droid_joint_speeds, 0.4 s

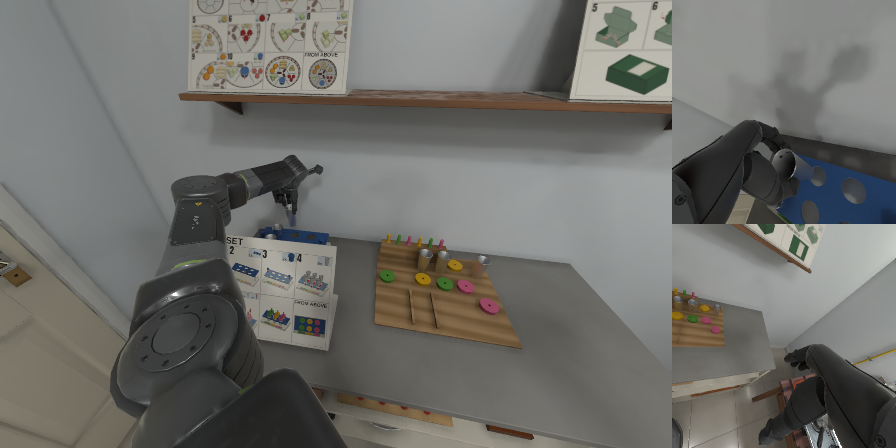R joints 126 50 -63 104 96 -115 55, 351 -233 588, 0 0 -100, 100 0 0, 96, tips 15 -12 123, 21 106 124, 4 106 125, -13 107 122, -28 104 102. L joints 91 79 -100 60 59 -70 75, 389 764 201, 0 -1 -100, -8 -100 1, 37, tips 15 -20 124, 24 -72 125, 6 -72 126, -10 -42 59, -22 -41 53. Torso joints 396. Base. Head 50 35. Camera 46 70 665, 52 63 -58, 77 -64 0

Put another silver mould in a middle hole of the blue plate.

[0.00, 0.00, 0.00, 0.00, 0.00, 0.00, 0.00, 0.00, 0.000, 0.000, 0.000, 0.000, 0.000, 0.000, 0.000, 0.000, 0.000, 0.000, 0.000, 0.000, 0.000, 0.000, 0.000, -0.09, -0.02, -0.02, -0.04, 0.03, 0.09, 0.04, 0.77, -0.002, 0.010, 0.003, -0.001, -0.002, 0.003, 0.000, -0.002, 0.002, -0.002, -0.002, -0.005, 0.000, 0.000, 0.000, 0.000, 0.000, 0.000, 0.000, 0.00, 0.00]
